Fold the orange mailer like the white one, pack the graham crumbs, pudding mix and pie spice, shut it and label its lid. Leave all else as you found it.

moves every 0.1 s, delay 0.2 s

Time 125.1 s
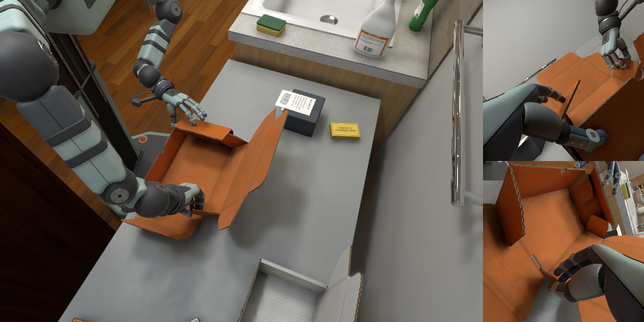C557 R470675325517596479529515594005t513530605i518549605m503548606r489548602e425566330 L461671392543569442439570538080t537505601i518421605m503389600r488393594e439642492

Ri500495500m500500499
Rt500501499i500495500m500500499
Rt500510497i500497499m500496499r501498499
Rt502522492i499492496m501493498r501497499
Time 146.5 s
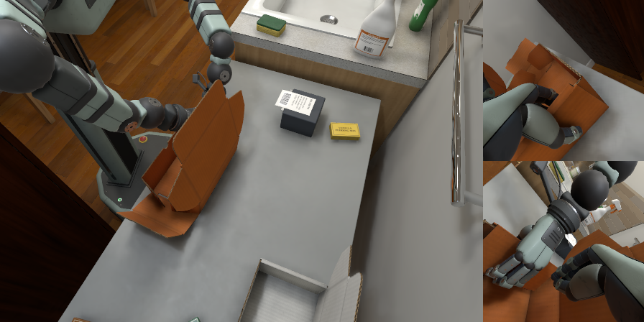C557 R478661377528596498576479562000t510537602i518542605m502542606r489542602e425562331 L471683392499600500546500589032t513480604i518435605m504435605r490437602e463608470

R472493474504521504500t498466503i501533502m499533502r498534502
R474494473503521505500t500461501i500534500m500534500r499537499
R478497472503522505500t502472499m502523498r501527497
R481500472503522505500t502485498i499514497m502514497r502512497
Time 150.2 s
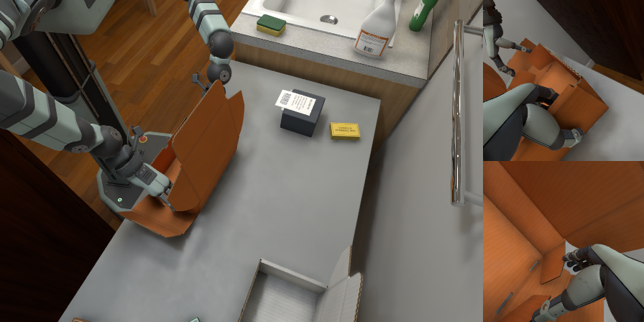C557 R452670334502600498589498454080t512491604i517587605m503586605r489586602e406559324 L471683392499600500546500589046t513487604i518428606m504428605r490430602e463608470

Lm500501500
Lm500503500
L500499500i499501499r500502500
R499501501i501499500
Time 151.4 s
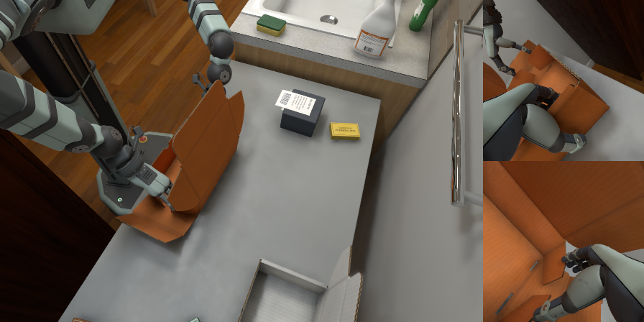C557 R452670334502600498588498453070t510496604i518578605m503580605r489580602e407559324 L471683392500600500546500589051t512491604i518427605m503428605r489430602e463608469

R499504505t504505500
R499504505499501499500i499500500m501500500
R499504505t505514501i500493500m500496500
R499505505500501499500t505524499i500487499m500492499
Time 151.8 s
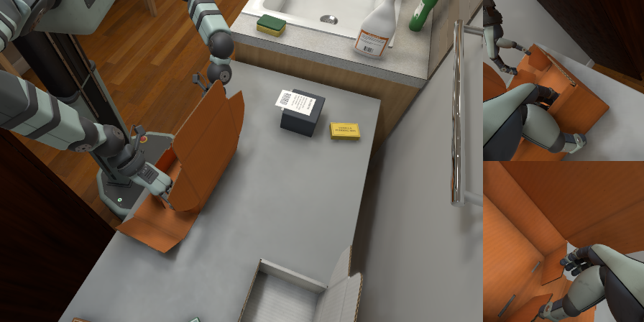C557 R453671335501600498588498453061t508501604i518575605m503576605r489575602e407560324 L471683392500600500546500589051t512491604i518427605m503428605r489430602e463608469

R499506504t505525499i500487499 Lm501501500r501501500
R500506502t505518500i500496500m500497500
R500505500499501499500t503505500i500503501m500501500
R500504500t502496501i500506501m500503501
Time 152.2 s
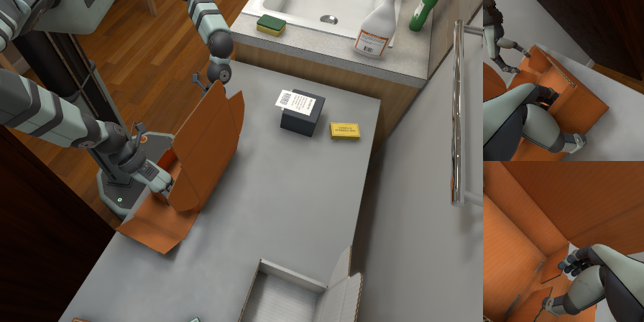C557 R453671337501600498588498452037t510516604i517563605m503569604r489575602e408561324 L471683392500600500546500589051t512491604i518427605m503428605r489431602e463608469

Rt500490501i500504500m500499501r500494500 Lr500499500
Rt500489501i500506500m500502501r500498500 Li500501500
Rt500490500i500506500m500504500r500501500 L498499503i500502500m499501499
hold
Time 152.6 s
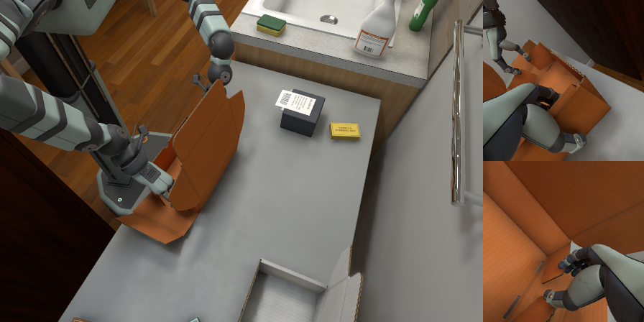C557 R453673336501600498587498451043t512513605i518568605m503570606r489572602e408563323 L472683392499600500546500589051t512491604i518427605m504428605r490431602e463608469

Ri500503500 Li500502500m499500500
L499499501
hold
Lm500499500
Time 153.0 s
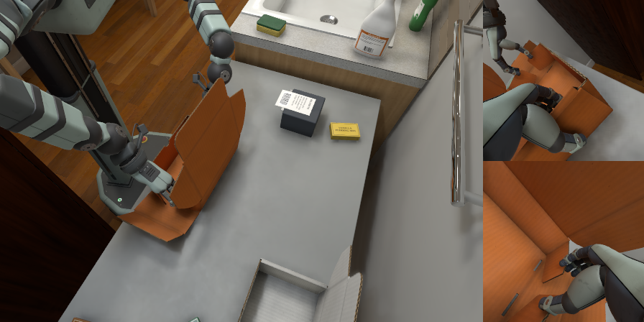C557 R453672337502600498587497451056t512505605i518573606m503574605r489574602e407563323 L472683392499600500546500589050t512491604i518429605m503429605r490430602e463608469

R501500501501500499500 L499500501i500502500
R503500500m501500500
Li500501500m501501500
Lt500497500i500501500r500502500
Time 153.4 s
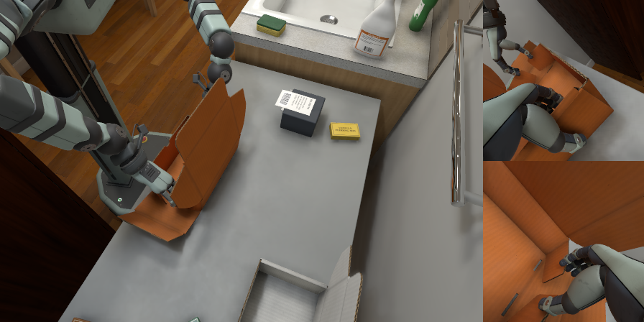C557 R454673337503600499587497451056t512505605i518574606m503574605r489574602e407563323 L472683392499600500546500589050t512491604i518430605m503428605r490430602e463608469

Ri500501499 Lt500493500i500503500m500502500r500504500
Rm500500499 L498500501500500499500t500492500i500504500
Lt500492500i500505500m500502500r500503500
Lt500494500r500503500
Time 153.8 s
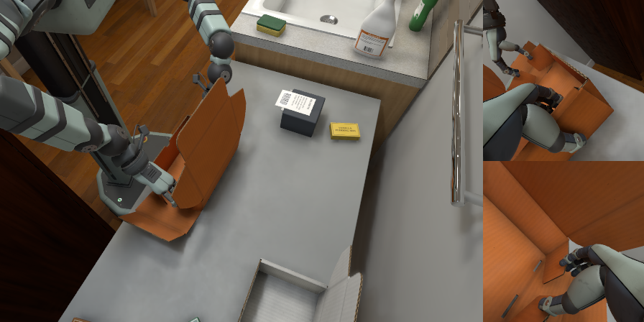C557 R454673337503600499587497451056t512505605i518574605m504575605r489574602e407563323 L472683392500600500546500589047t513489604i518430605m503429605r490433602e463608469

L499499502t500497500i500503500
Lt500498500i500502500
R499498501m500499501 Lt500492499i500506500m500502500
R498495500i499501501 Lt501487498i500509499m500503500
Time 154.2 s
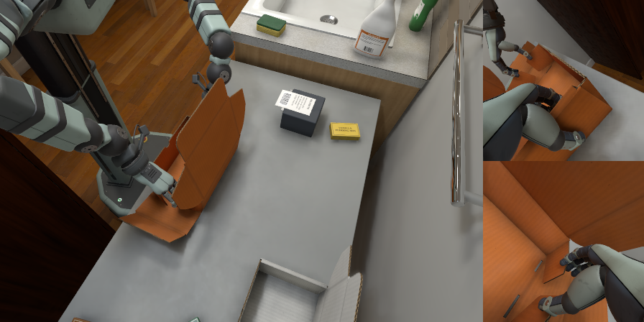C557 R454673336503600499587497451057t512505605i518574605m503575605r489574602e407563323 L472683392500600500546500589044t513488605i518431605m504431605r490434602e463608470

R498492500 Lt501485498i500510499m500504500r500502500
R499491500 Lt501484497i500511498m500505499r500503499
R498491500 Lt501484497i499512498m500506499
R498491499 Lt501483496i499513498r500503499
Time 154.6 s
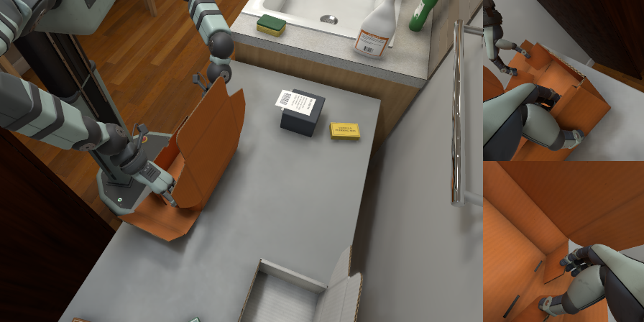C557 R454670336503600499587497451057t512505605i517574606m503575606r489574602e407560324 L472683392500600500546500589039t513485604i518433605m504433605r490436602e463608470

R499493499 Lt501481496m500506499
Lt501480495i500513498
Lt502479495i500514498m500506499r500503500
Ri500501499m501498499
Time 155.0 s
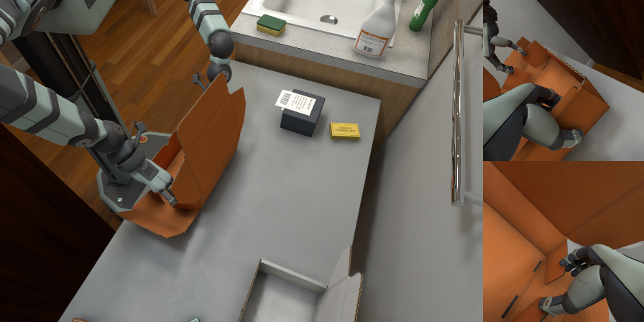C557 R454668335502600499587497451057t512505605i518574606m503575606r489574602e407557325 L472683392500600500546500589037t512484604i518435605m503434605r490437602e463608470

Lt502477494i500515497
hold
Rm501499500 Lt502475493i499516497m500507498r500503500
hold
Lt502473492i499517497m500508498r500504499
R499498502i499501500
Lt503471491i500518496
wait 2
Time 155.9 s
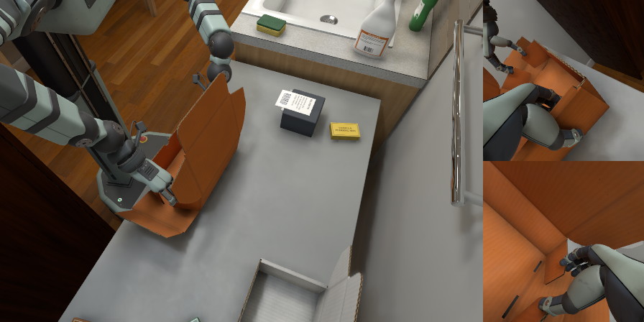C557 R454668336503600499587497451057t512505605i518574605m504575605r489574602e407557325 L472683392500600500546500589036t512483604i517435605m503435605r490438602e463608470

R501500501500495501500t500497500i499505500m501502500r500503500
R502501500501491501500t500493500i499509500m501506500r500507500
R501500500500494500500t500490500i499513499m500511500r500510500
Rt500490499i499512498m500513499
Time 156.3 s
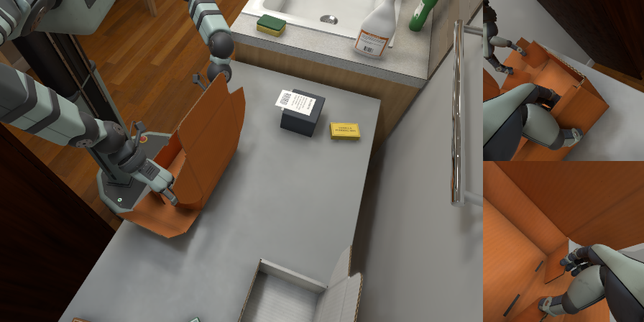C557 R454668336501600499590498457063t512502605i518578605m504577605r489577602e407557325 L472683392500600500546500589036t513483604i517435605m503434605r490438602e463608470

R499499501500500500500t500493499m500511499r500506500
Rt499495499i499507498r500504500 Lt500471490i500519495m501509497r500503500
Rt499496499i499505498m501504500
Rt499497499i499502499m501501500
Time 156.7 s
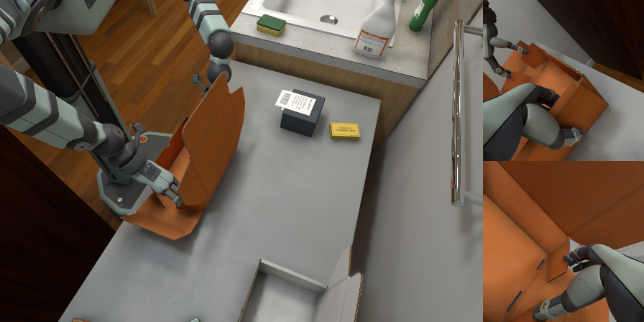C557 R455668335502600500591498459080t513493604i517589604m503591604r489586602e407557325 L472683392500600500546500589035t514483604i517435605m503434605r490438602e463608470

R498499501t499497499i500499500m501499501
Rt498497499i500498501
R499499500501499503500t498497499i500496502m501497501
R500501499503499508500i500495502m501497500
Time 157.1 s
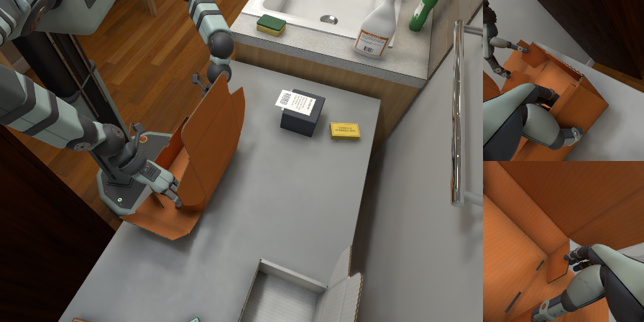C557 R454668335501600500591499459080t514491604i517588604m503591605r489587602e407557325 L472683392500600500546500589035t513482604i517435605m503434605r489438602e463608470

R501502499504500511500i500495501m501497500 L499499502
R501501499504500511500t499500500i500497501 Li500518496r501505499
R500501499503499508500t500502501i500502500m500499500
Ri500504499m499499500
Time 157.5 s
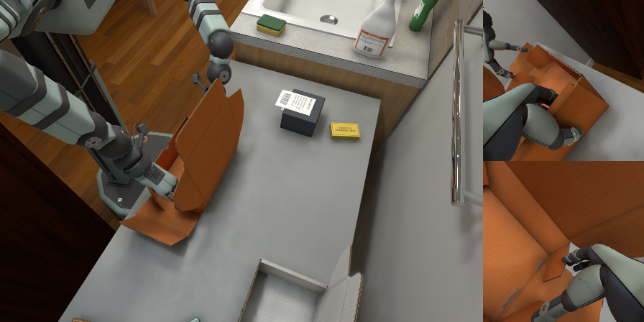C557 R455669335487599505590513460080t512489603i517583606m504588605r489587602e414553328 L472683392500600500546500589033t513482604i518436605m504436605r490438602e463608470

R498499500500500501500m499499500
Ri500503499
hold
Ri500502499
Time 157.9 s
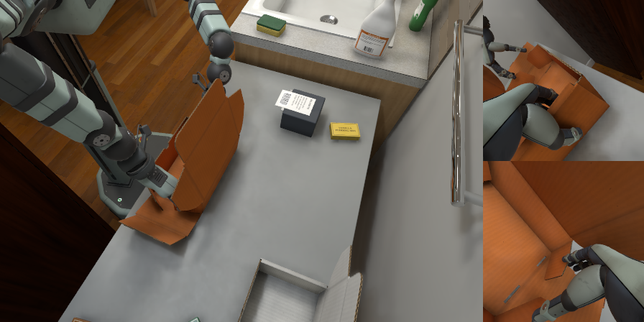C557 R454669334484599506590517460080t512492604i517586605m503587605r489587602e415552329 L471683392500600500546500589033t513482604i518436605m504436604r490438602e463608470

R499500500500496497500e490506494
R497502499499491493500
R496502498499493493500
R497500499500497496500
R499500501499499497500
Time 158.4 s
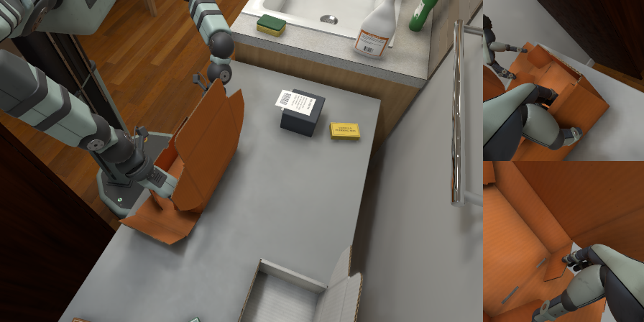C557 R454670334489599504594511467080t512492604i517584606m503587605r489587602e409555326 L472683392500600500546500589033t513482604i518436605m504436604r490438602e463608470

R499503503498500496500
R498503502499500496500
hold
hold
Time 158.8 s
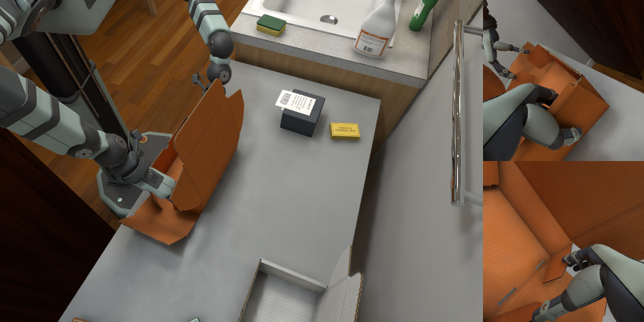C557 R454671334495600503595505469080t512491604i517584606m503587605r489587602e407558324 L472683392500600500546500589033t513481604i518436605m504436604r490438602e463608470

Rt501501500
hold
Rt501502501
Lt501475492i499516497m500506499r500504499
Lt500488497i500507499m500503499r500502500
R499500500499499500500t501502501 Lt500501500i501500500m500499500r500499500
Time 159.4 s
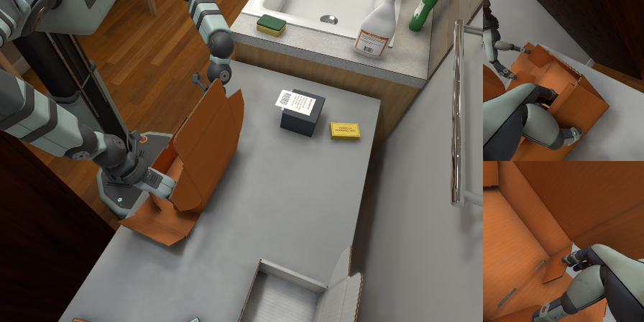C557 R454671334496600503595505469080t512491603i517584606m503587605r489587602e407558324 L472683392500600500546500589033t512482604i518436605m504436604r490438602e463608470

R499501500 Li500499500
R499502500500499500500i500502499 Lm500499500r500499500
R498502501t500507502i500499500m500498500 Lt500499500i499500500m500499500r500499500
Rt500509502 Lt500501500i500499500m500498500r500498500
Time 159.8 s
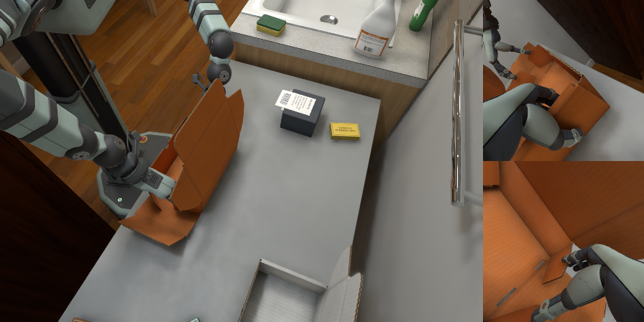C557 R454671333495600502595505470080t513490603i517583606m503587605r489587602e407558324 L471683392500600500546500589038t513484604i518434605m504434604r490437602e463608470

Rt500508502 Lt500503500i500497500m500496500r500496500
Rt500506501i500504499 Li501497500m500496500r500496500
Rt501503501i501505499 Lm500498500r500498500
Rt501501500i501505498m500501500
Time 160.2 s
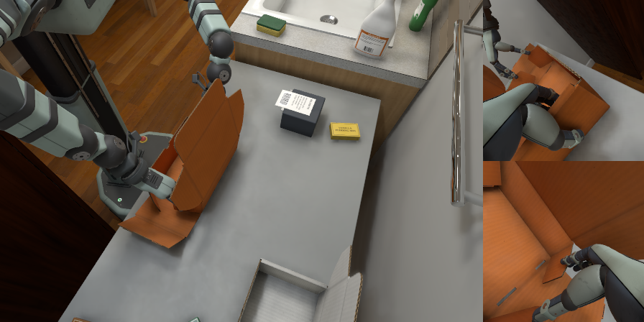C557 R454671333495600503595506470076t512494604i517579607m503586605r489587602e407558324 L471683392500600500546500589042t513486604i518431605m504431604r490434602e463608470

Rt501502501i500502499m500498500r501494500
R498503501t501511502i500495500m500495500r501492500
R498504501500500500500t501524503i500490501m500492500
R498505501500499501500t502535501i500485500m501490500 Li500501500
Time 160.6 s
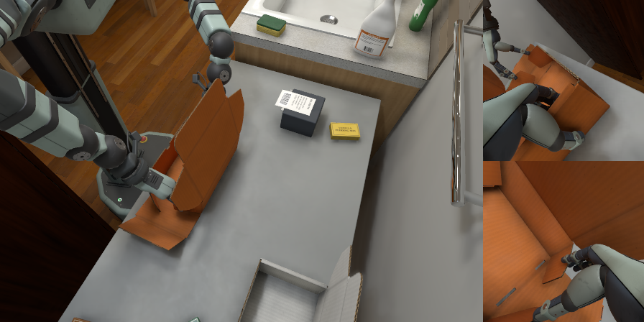C557 R454672333495600503595505470075t511494604i517579607m503584605r490582602e407558324 L471683392500600500546500589045t513487604i518429605m504430604r490432602e463608470

R498506501500499501500t503531499i500489499
R498508499500499500500t502528498i500493498m500494500 Li500502499
R499510498500499500500t502528493i500494497m500493499 Lm500501500
R499511498t501515497i500501499m500497500 Lt500499500r500501500
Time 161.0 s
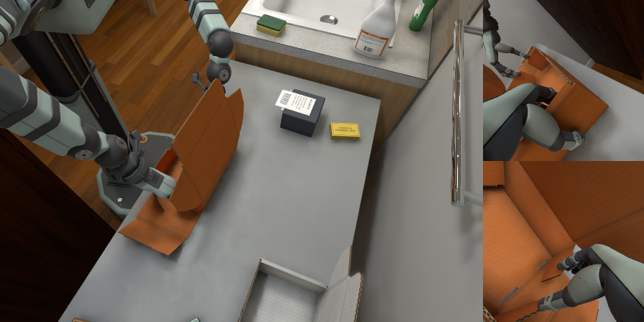C557 R454671334492600503595508471048t512509607i517564607m504575605r490580602e409557325 L471683392500600500546500589045t513487604i518429605m504430604r490432602e463608469

Rt499493499i500499499m500489500r499484500
Rt499484502i500504500m500494501r499486500
Rt499484501i500506500m500499500r500492500 Li499501501
Rt500487501i500511500m500507500r500504500 Lt500498499
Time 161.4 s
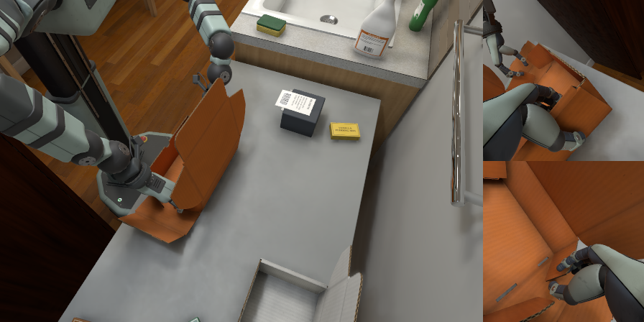C557 R454675333492600504596509472028t513524604i517562606m503566605r489571602e408560324 L472683392500600500546500589045t513488604i518431604m504430604r490433602e463608470

Rt500488500i500514499m500511499r500508500 Lt500497499
Rt500488500i500517499m500514499r500510500
Rt500490500i500514499m500513499 Li500502500
Rt500492499i500510498
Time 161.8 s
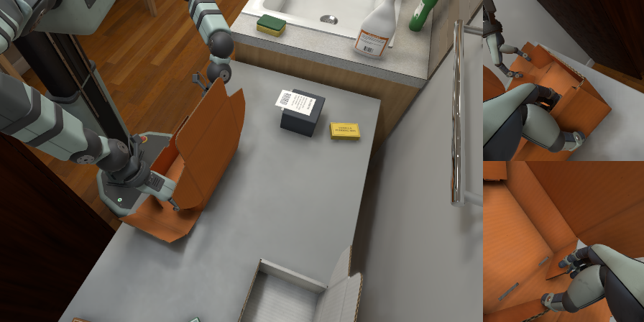C557 R454674334493600503596508472053t513508605i518574605m503574605r489573602e408560324 L472683392500600500546500589044t513488604i518430605m504431604r490433602e463608470

R498499501t500494499i500504498r500502500
R498499500i500498500m501498500 L499499501
R499499500i500494502m500495501
Rt499498500i500493502m500495501 Lt500497500
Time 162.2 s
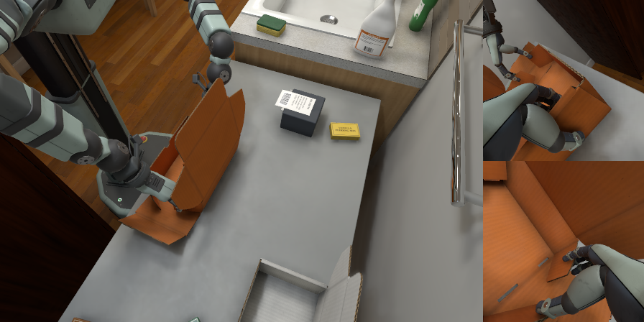C557 R454675333493600503596508472073t513499604i518585604m503584604r489579602e408560324 L472683392500600500546500589044t513487604i518431605m504431604r490433602e463608470

Rt499500500i500494501m500496501
Rt499501500i500497500
Rt499502500 Li501502500
Ri500492500
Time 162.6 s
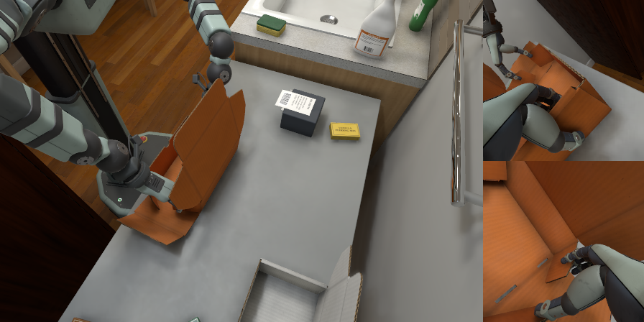C557 R454675333493600503596508472067t513498604i518578605m503579606r489579602e408560324 L472683392500600500546500589044t512487604i518431605m504431604r490433602e463608470

Ri500487500 Lt500497500
hold
Ri500491500
Ri500492500 Lt500496499
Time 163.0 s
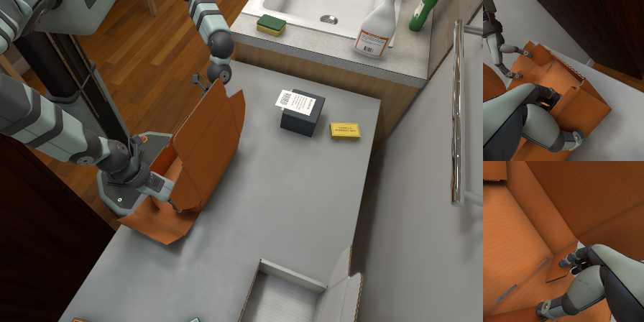C557 R454675333493600503596508472060t512499604i518567605m503578606r489579602e408560324 L472683392500600500546500589044t512487604i519431605m504431604r490433602e463608470

Ri500492500
Ri500492500 Li499502499
Ri500495500
hold
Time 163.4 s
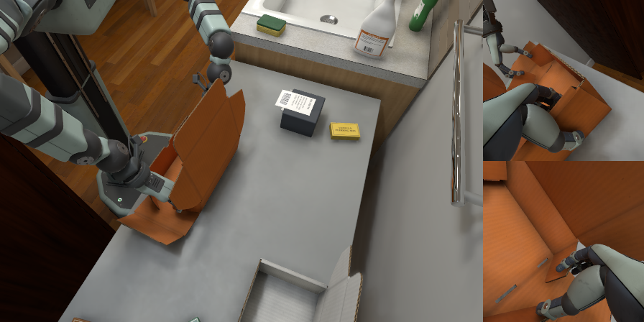C557 R454675333493600503596508472055t512500604i518556606m503578606r489579602e408560324 L472683392500600500546500589043t512487604i518431605m504431604r490433602e463608470

Lt500496499i500502500
hold
Lt500495500
Li500502501
R499497501 L499499502499500501500r501500500
R499492501 L500498503495500503500t501495499
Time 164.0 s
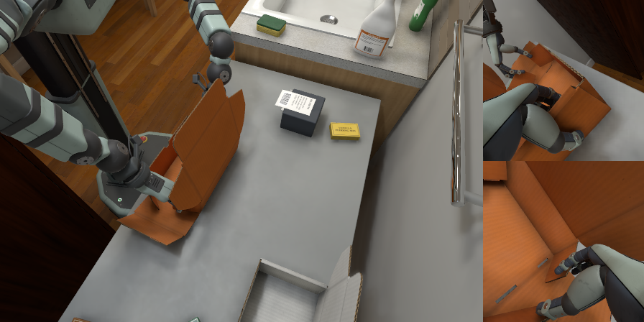C557 R454675333493600503596508472054t512500604i518554605m503578606r489579602e408560324 L472683392500600500546500589043t512486603i518431605m504431604r490433602e463608470

R499487501 L501496505491501505500
R499485502 L502496506489501505500
R498484502 L502496506489500505500r499500500
R496483502 L501496505489500506500t500498500
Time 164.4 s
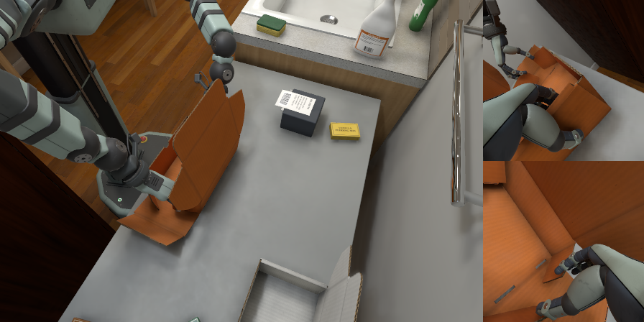C557 R454670333493600503596508472054t512500604i518554605m503578606r489579602e408555325 L472682393494599489546513588040t513484603i518431606m504431604r491433602e464610475

R494481503 L501496504490500505500t500499500i500502499
R491480505 L500498503m500501500
R491481505 Lt500499500m500502500
R494489503 Lt500499500m500502500
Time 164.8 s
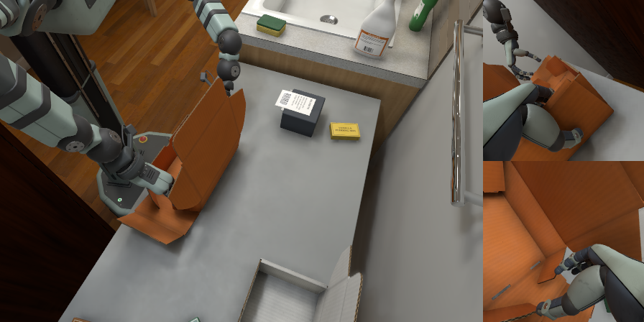C557 R452663334493600503596508472054t512500604i518554605m503578606r489579602e407547329 L473681394487596476545527585040t513484603i518431605m504431604r490433602e464613479

Lt500499500
Lt500499500
Lm500502500
R499499501
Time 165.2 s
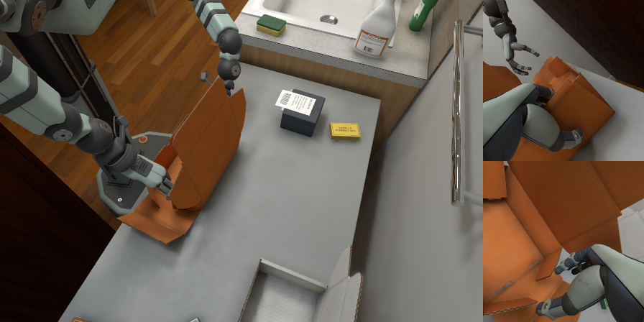C557 R450660335493600503596508472054t512500604i518554605m503578606r489579602e406544330 L473681394487596476545527585040t513485604i518432605m504432605r490433602e464613479

Rt500502501i500504500 Li499502500m500500501
Rt500506501m500496500r500496500 Lt501488499i499508500m500503500r500504500
Rt500509500m500493500r500493500 Lt502477495i499514499m500507499r500505500
Rt500510500m500490500r500490500 Lt502471491i500517497m500509498
